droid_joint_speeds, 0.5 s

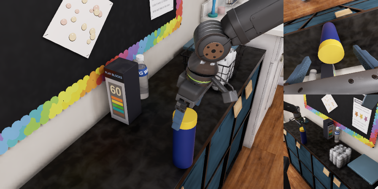R joints 23 14 109 -7 46 31, 411 -191 201, 14 -16 -98, 76 65 0, 110. Camera 642 316 664, -17 -79 -59, -97 25 -6

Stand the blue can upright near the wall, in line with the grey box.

[0.02, 0.19, 0.04, -0.03, -0.23, 0.02, 0.00]
